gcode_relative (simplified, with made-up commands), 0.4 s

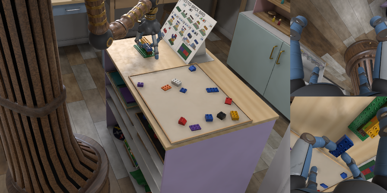R 597 -254 885, -1 0 -100, 77 -64 -1, 25, tips 0 -21 163, 122 0 174, 0 23 163, -122 0 174. L 429 493 640, 0 0 -100, 85 -53 0, 195, tips 0 110 179, 110 0 179, 0 -110 179, -110 0 179. Base. Camera -848 -930 1787, 71 33 -62, 46 -89 5

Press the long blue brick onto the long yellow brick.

T1 G91 G1 X83.5 Y57.6 Z12.8 A0.1 B0.2 C2.6 S9.7
T1 M100 (thumb) 0.0 2.0 -1.0
T1 M100 (index) -3.1 0.0 1.0
T1 M100 (middle) 0.0 -3.0 -2.0
T1 M100 (ring) 3.7 0.0 2.5
T2 G91 G1 X0.0 Y0.4 Z-0.3
